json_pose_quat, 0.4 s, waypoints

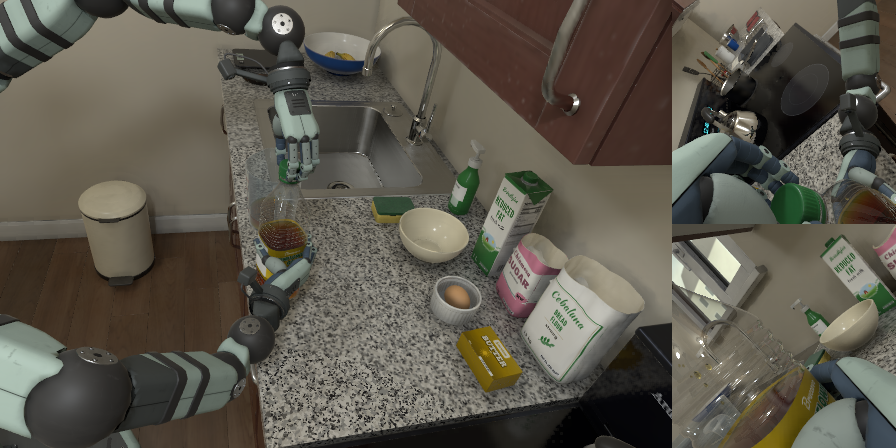R 587 -5 117, -14 99 8, 99 15 -1, 74, tips 14 -3 104, 17 88 104, 3 79 106, -10 82 104. L 587 -9 274, -1 0 -100, -23 97 0, 32, tips 15 -16 104, 18 -60 105, 3 -62 106, -11 -53 102. Camera 461 -630 680, 26 74 -62, 96 -23 13
{"right": {"position": [0.587, -0.005, 0.117], "rotation": [0.559, -0.447, -0.510, -0.477], "gripper": 0.074, "thumb": [0.014, -0.003, 0.104], "index": [0.017, 0.088, 0.104], "middle": [0.003, 0.079, 0.106], "ring": [-0.010, 0.082, 0.104]}, "left": {"position": [0.587, -0.009, 0.274], "rotation": [0.006, 0.114, -0.993, 0.000], "gripper": 0.032, "thumb": [0.015, -0.016, 0.104], "index": [0.018, -0.060, 0.105], "middle": [0.003, -0.062, 0.106], "ring": [-0.011, -0.053, 0.102]}}

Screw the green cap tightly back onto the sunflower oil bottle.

{"right": {"position": [0.585, -0.002, 0.115], "rotation": [0.462, -0.534, -0.415, -0.573], "gripper": 0.059, "thumb": [0.017, 0.033, 0.102], "index": [0.016, 0.067, 0.108], "middle": [0.004, 0.066, 0.104]}, "left": {"rotation": [0.005, 0.423, -0.906, -0.002], "gripper": 0.055, "thumb": [0.013, -0.005, 0.104], "index": [0.017, -0.073, 0.105], "middle": [0.003, -0.071, 0.106], "ring": [-0.011, -0.068, 0.102]}}
